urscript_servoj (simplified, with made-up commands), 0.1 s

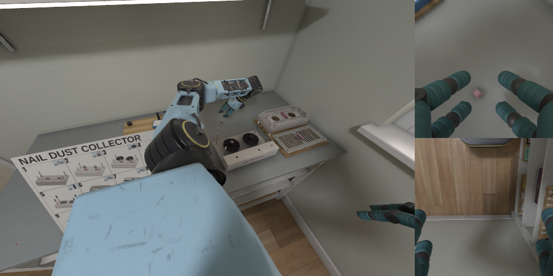R joints 108 22 -87 99 108 -97 -12, 411 -21 275, 0 0 -100, 0 100 0, 112, tips 19 -66 131, 19 66 131, -19 66 131, -19 -66 131. L joints 44 74 -49 70 54 -102 -143, 360 653 83, -39 40 -83, 70 72 2, 27, tips 19 22 131, 19 -21 131, -19 -21 131, -19 21 131. Torso joints 701. Base. Head 72 49. Camera 77 77 578, 20 63 -75, 95 -30 0
right: servoj([1.8845, 0.3844, -1.5208, 1.7284, 1.8856, -1.6869, -0.2009])
right: rq_move(0)
right: set_thumb([0.019, -0.066, 0.131])
right: set_index([0.019, 0.066, 0.131])
right: set_middle([-0.019, 0.066, 0.131])
right: set_ring([-0.019, -0.066, 0.131])
left: servoj([0.7674, 1.2980, -0.8625, 1.2211, 0.9369, -1.7798, -2.4920])
left: rq_move(194)
left: set_thumb([0.019, 0.022, 0.131])
left: set_index([0.019, -0.021, 0.131])
left: set_middle([-0.019, -0.021, 0.131])
left: set_ring([-0.019, 0.021, 0.131])
set_torso([0.701])
set_base([0.000, 0.000, 0.0000])
set_head([1.2620, 0.8510])

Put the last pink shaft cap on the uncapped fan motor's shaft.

left: servoj([0.6764, 1.3690, -0.9774, 1.4749, 0.7406, -1.7247, -2.5443])
left: rq_move(193)
left: set_index([0.019, -0.021, 0.132])
left: set_middle([-0.019, -0.022, 0.131])
set_base([0.000, 0.000, -0.0003])
